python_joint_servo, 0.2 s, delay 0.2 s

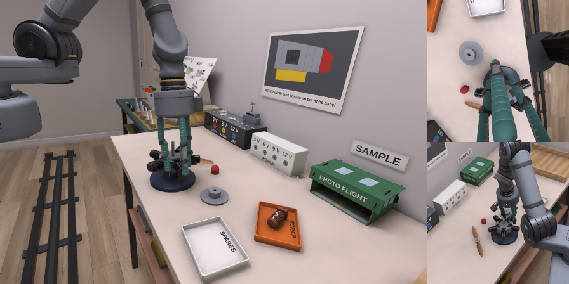R joints 3 50 32 129 -35 16 56, 384 -287 879, -3 -17 -99, -99 -12 5, 53. Torso joints 776. Base. Camera 20 -674 1155, 74 57 -36, 63 -77 6
arm.servo_j([0.046, 0.872, 0.550, 2.259, -0.609, 0.288, 0.970])
arm.gripper.move(0.053)
torso.move(0.776)
base.move(0.000, 0.000, 0.000)

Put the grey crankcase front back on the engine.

arm.servo_j([0.090, 0.812, 0.483, 2.278, -0.543, 0.339, 0.889])
